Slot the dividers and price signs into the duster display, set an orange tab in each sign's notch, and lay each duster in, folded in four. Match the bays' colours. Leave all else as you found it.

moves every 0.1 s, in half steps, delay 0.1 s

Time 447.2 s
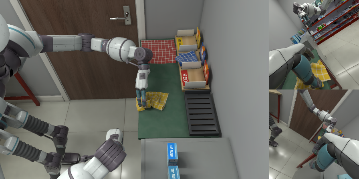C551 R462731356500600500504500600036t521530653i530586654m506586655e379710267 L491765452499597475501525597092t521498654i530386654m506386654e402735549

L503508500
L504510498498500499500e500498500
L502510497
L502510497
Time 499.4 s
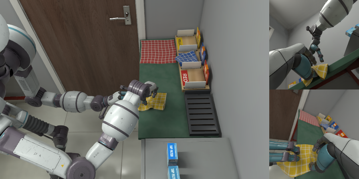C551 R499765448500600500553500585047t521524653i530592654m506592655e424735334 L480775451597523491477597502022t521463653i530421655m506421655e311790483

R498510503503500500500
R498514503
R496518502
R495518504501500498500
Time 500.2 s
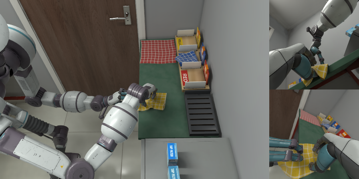C551 R498771450501600502553498585047t521524653i530592654m506592655e422737334 L480774451597523491477597502022t521463653i530421655m506421655e311790483

R499506502
hold
R500502500
hold
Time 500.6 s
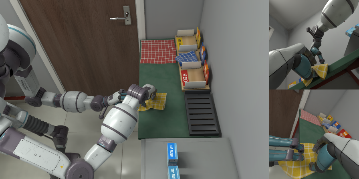C551 R498772450501600502553498585047t521524653i530592654m506592655e421738334 L480775451597523491477597502022t521463653i530421655m506421655e311790483

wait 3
R500502500
hold
R500504500
hold
R500502500
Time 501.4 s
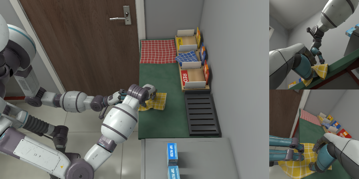C551 R498773450501600502553498585047t521524653i530592654m506592655e421738334 L480775451597523491477597502022t521463653i530421655m506421655e311790483

R500502500
hold
R500504500
hold
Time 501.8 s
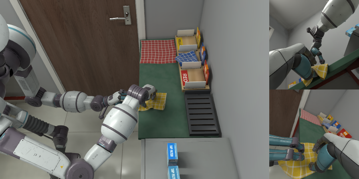C551 R498773450501600502553498585047t521524653i530592654m506592655e421739334 L480775451597523491477597502022t521463653i530421655m506421655e311790483

hold
hold
R500500503
R500502507
R500502510
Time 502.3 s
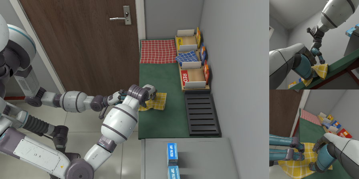C551 R498774450501600502553498585048t521524653i530592654m506592655e421739334 L480775451597523491477597502022t521463653i530421655m506421655e311790483

R500504510
R499504512
R501502513
R501502513t502501501
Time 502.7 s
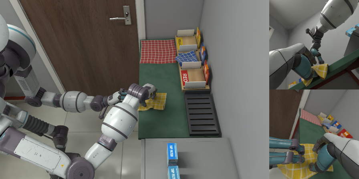C551 R498774452501600502553498585049t520523653i530592654m506592655e422739336 L480774451597523491477597502022t521463653i530421655m506421655e311790483

R501502513
R499502512t502502500
R499504512t502503500
R499504512
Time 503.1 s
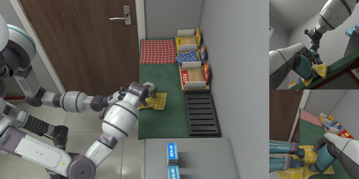C551 R498774454501600502553498585050t521522654i530592654m506592655e423739338 L480774451597523491477597502022t521463653i530421655m506421655e311790483

R501502513t502504500
R501502513
R501502513501500498500t502504499
hold
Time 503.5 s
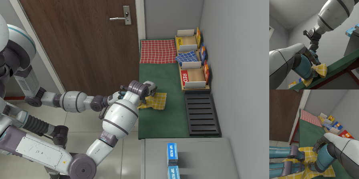C551 R498774457501600502553498585048t521524654i530592654m506592655e423739340 L480775451597523491477597502022t521463653i530421655m506421655e311790483

R499502504
Rt501501500
Rt501500500
hold
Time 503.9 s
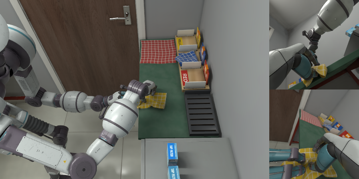C551 R498774458501600502553498585046t522526653i530592654m506592655e423739341 L480774451597523491477597502022t521463653i530421655m506421655e311790483

Rt500499500
hold
R500500500t500499500
R500498500500498500500t500498501
R500494500
R501488498499496502500t500499500
R500484500499494502500
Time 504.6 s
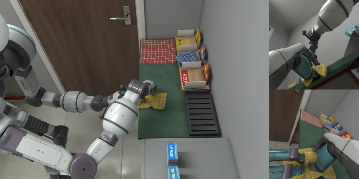C551 R498773458501600502552498585048t522523654i530592654m506592655e423739341 L480775451597523491477597502022t521463653i530421655m506421655e311790483

R500482500497492500500
R498484499496490502500t499500500
R497486498495488504500
R495490494493486503500
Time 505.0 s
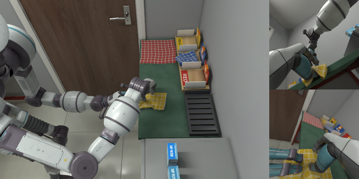C551 R498769458500600500546500589048t522524653i530592654m506592655e425736341 L480774451597523491477597502022t521463653i530421655m506421655e311790483

R493492493490484503500
R493494493490482503500
R491496491492482504500
R491496491492482504500
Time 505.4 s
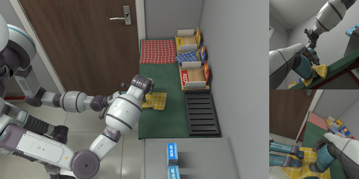C551 R496768456498600493535507593048t521524653i530592654m506592655e428732342 L480774451597523491477597502022t521463653i530421655m506421655e311790483

R490496493492482504500
R492500494493486503500
R493506495493490503500
R495510497496492502500
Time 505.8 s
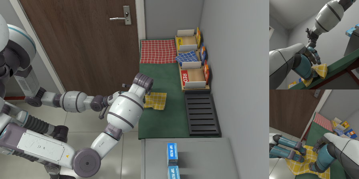C551 R494768454498599488524512596048t521524653i530592654m506592655e430729343 L480775451597523491477597502022t521463653i530421655m506421655e311790483

R496512499
R498514499
R498512499
R498508499
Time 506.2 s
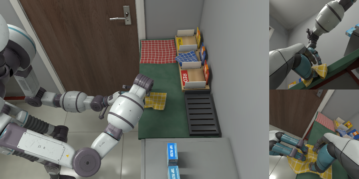C551 R494770453497599487521514597048t521524653i530592654m506592655e430730344 L480775451597523491477597502022t521463653i530421655m506421655e311790483

hold
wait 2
R500502500
hold
R500504500
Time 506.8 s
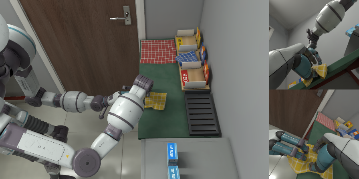C551 R493771453497599487521514597048t521524653i530592654m506592655e429730343 L480775451597523491477597502022t521463653i530421655m506421655e311790483

hold
R499504502
hold
R500502500
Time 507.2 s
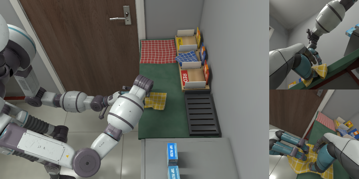C551 R493772453497599487521514597048t521524653i530592654m506592655e429731343 L480775451597523491477597502022t521463653i530421655m506421655e311790483

R501502498
R500504500
R500504500
R500504500
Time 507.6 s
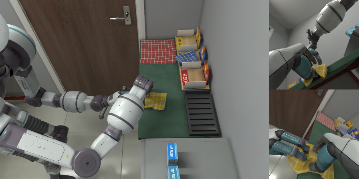C551 R493773453497599487521514597048t521524653i530592654m506592655e429731343 L480775451597523491477597502022t521463653i530421655m506421655e311790483

R500504500
Ri500501501
hold
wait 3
R501504506
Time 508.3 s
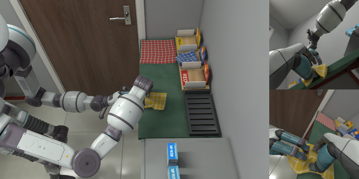C551 R493773453497599487521513597048t521524653i530591655m506592655e429731343 L480774451597523491477597502022t521463653i530421655m506421655e311790483

R501504508
R500504510i501503500
R500502510
R500502510i501505500
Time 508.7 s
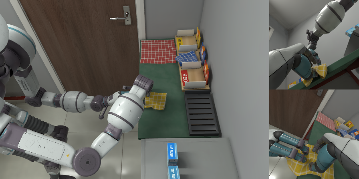C551 R493773455497599487521513597047t521524653i530590654m506592654e429731345 L480774451597523491477597502022t521463653i530421655m506421655e311790483

R500504510
R500504510i500504500m499501500
R500502510
R500504510i500505501
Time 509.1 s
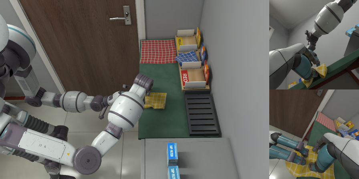C551 R494773457497599487521513597048t521524653i530591654m506592654e430731346 L480774451597523491477597502022t521463653i530421655m506421655e311790483

R499504512
R499502512i500504501m500501500
R500504510
R501504506
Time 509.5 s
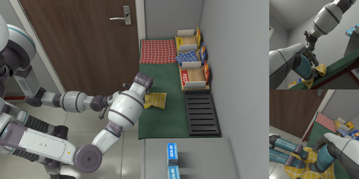C551 R494773459497599487521513597048t521524653i530592655m505593654e430731348 L480774451597523491477597502022t521463653i530421655m506421655e311790483

hold
Ri499504501m501500500
hold
hold
hold
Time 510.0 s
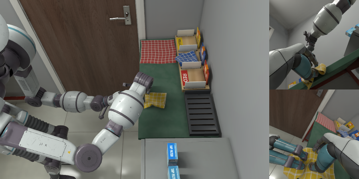C551 R493772459497599487521513597049t521524653i529593655m506593654e430731349 L480774451597523491477597502022t521463653i530421655m506421655e311790483

Ri500503500 L502502501t500501500
L500504500t500504500i500496500m500496500
Ri501503500 L499504502t500508500i500492500m500493500
L499506502t500510500i500490500m500490500
L499506502t500511500i500489500m500489500
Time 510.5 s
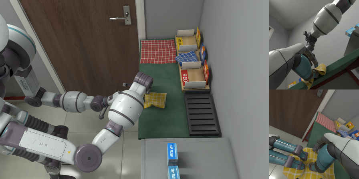C551 R494773459497599487521513597049t521524653i529593655m506593654e430731349 L479775451597523491477597502029t521467653i530417655m506417655e311790483

L499508502t500511500i500489500m500489500
L499510502t500511500i500489500m500489500
L498510503t500512500i500489500m500489500
L498510503t500510500i500491500m500490500
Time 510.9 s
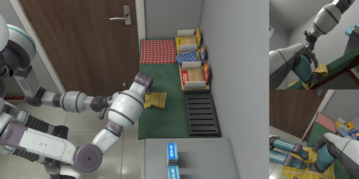C551 R494773459497599487521513597049t521524653i530593655m506593654e430731349 L479776451597523491477597502056t521480654i530403655m506403655e310790484

L498510503i500494500m500494500
L498510506
Ri500502500 L500508507
L501510508
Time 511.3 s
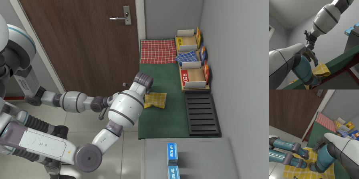C551 R494773459497599487521513597049t521524653i530593655m506593654e430731349 L478778452597523491477597502075t521490654i530394655m506394655e310790485

L503510507
L501508506
L499508504
L499508504
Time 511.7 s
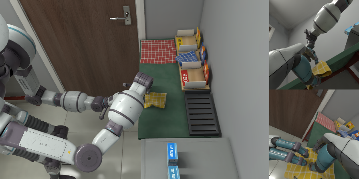C551 R494773459497599487521513597049t521524653i530593654m506593654e430731349 L479780454597523491477597502075t521490654i530394655m506394655e310790486

L501506506
hold
L500502503
Ri500502501
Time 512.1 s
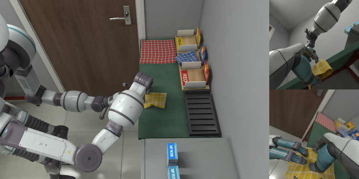C551 R494773459497599487521513597049t521524653i530593654m506593654e430731349 L479781455597523491477597502075t521490654i530394655m506394655e310789487

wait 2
Ri501502500
R500498500500500500500
R503490500
R504478498i500501500
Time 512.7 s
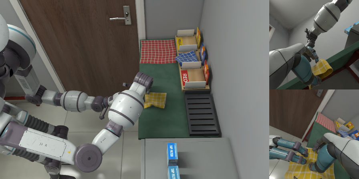C551 R494772460497599488521513597049t521524653i530594655m506593654e430731349 L479782455597523491477597502075t521490654i530394655m506394655e310789487

R506462492503500500500i499499500
R507450483506500499500i499498500
R510446473507500497500
R511446461507498497500
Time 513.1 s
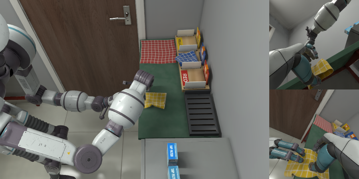C551 R495764457498599490521510597049t521524653i530593655m506593654e431729347 L479782455597523491477597502075t521490654i530394655m506394655e310789487

R511452446506498499500
R512456438507498500500
R512458435507498500500
R512460435504498501500
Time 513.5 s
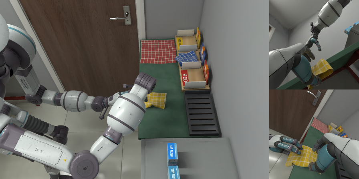C551 R498753446500600495520505598048t521524653i530592655m506593654e430726338 L479782455597523491477597502075t521490654i530394655m506394655e310789487

R507464434503498500500e491482450
R503466433504496501500e488484447
R495470430
R489474429502498501500
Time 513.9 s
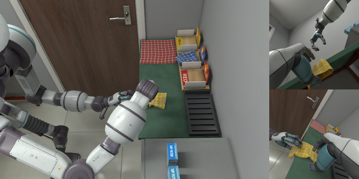C551 R499745432500600499518501598048t521524653i530592655m506593654e428723327 L479782455597523491477597502075t521490654i530394655m506394655e310790487

R481480430500498500500
R475486428500496500500
R472488429
R472488429500496503500
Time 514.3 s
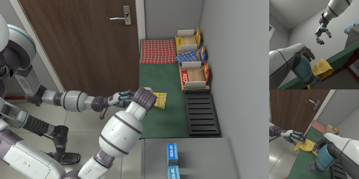C551 R495741416501600499516500599048t521524653i530592655m506593654e422723315 L479782455597523491477597502075t521490654i530394655m506394655e310790487

R472486429
R472488429499496502500
R472488429e465486446
R472486429499498502500e463484445
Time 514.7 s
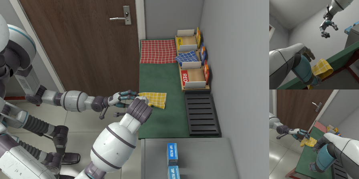C551 R488738401501600500513500599048t521524653i530592655m506593654e414722303 L479782455597523491477597502075t521490654i530394655m506394655e310790487

R473486427499496502500e463486449
R472488429e460488452
R474486430e460486452
R472488429500496503500
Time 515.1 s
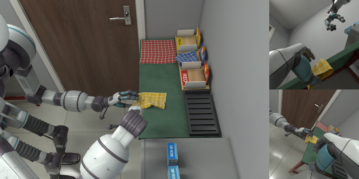C551 R482735385501600499511501599048t521524653i530592655m506593654e406719291 L479781455597523491477597502075t521490654i530394655m506394655e310789487

R473488427
R474486430499496502500
R475488438
R480490449499498502500
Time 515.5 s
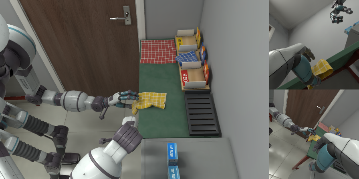C551 R477732370500600499509501600048t521524653i530592655m506593654e397716281 L479782455597523491477597502075t521490654i530394655m506394655e310790487

R486494461
R491496474500498500500
R496498488
R500500497
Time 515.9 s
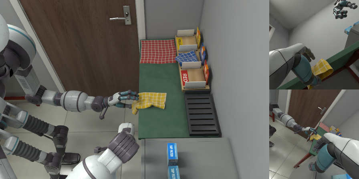C551 R474731362500600500508500600048t521524653i530592655m506593654e391714276 L479782455597523491477597502075t521490654i530394655m506394655e310790487

hold
hold
L500502500t500502500i500498500m500498500
Lt500506500i500494500m500494500
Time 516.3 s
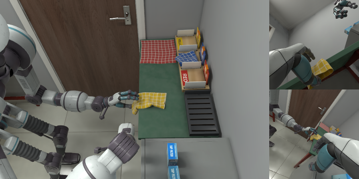C551 R474731362500600499507501600048t521524653i530592655m506593654e391714276 L479782455597523491477597502075t521490654i530394655m506394655e310790487

L499504502t500509500i500491500m500491500
L499506502t500511500i500490500m500489500
L499508502500502497500t500511500i500490500m500489500
L500508500t500510500i500491500m500491500
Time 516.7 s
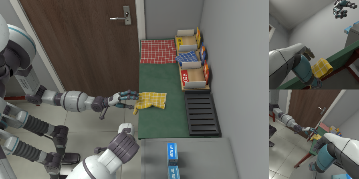C551 R474731362500600499507501600048t521524653i530592655m506593654e391714276 L478783455597523491477597502097t521501654i530383655m505383655e310789487

L499508502500500500500
L500508500
L500508500
L500510500
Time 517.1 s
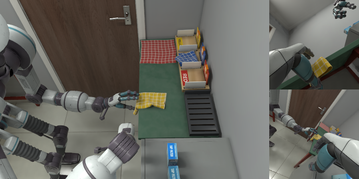C551 R474731362500600499507501600048t521524653i530592655m506593654e391714276 L478784455597522491478598502112t521508653i530376655m505376655e310789489

L500508500
L500506500
L500504500
L500504500
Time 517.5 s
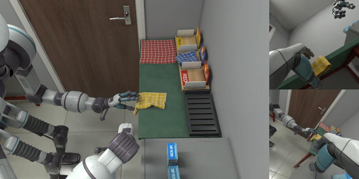C551 R474731362500600499507501600048t521524653i530592655m506593654e391714276 L478786455597522491478598502112t521509653i530376655m505376655e311789489

hold
hold
hold
L503500500
L506500499
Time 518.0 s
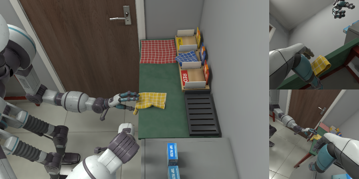C551 R474731362500600499508501600048t521524653i530592655m506593654e391714276 L478786455597522491478598502112t521509653i530376655m505376655e311789489

L510500500
L513500499
L516500499
L517500500
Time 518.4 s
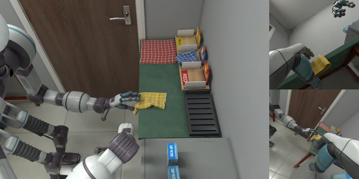C551 R474731362500600499508501600048t521524653i530592655m506593654e391714276 L481786455597522491478598502112t521509653i530376655m505376655e313790489

L517500500
L517500500
L518500498
L517500500
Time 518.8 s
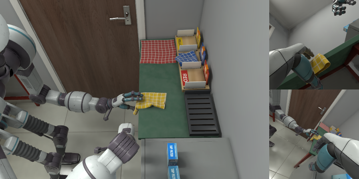C551 R474731362500600499508501600048t521524653i530592655m506593654e391714276 L485786455597522491478598502112t521509653i530376655m505376655e316790488

L516500499
L513500499
L510500500
L507500500
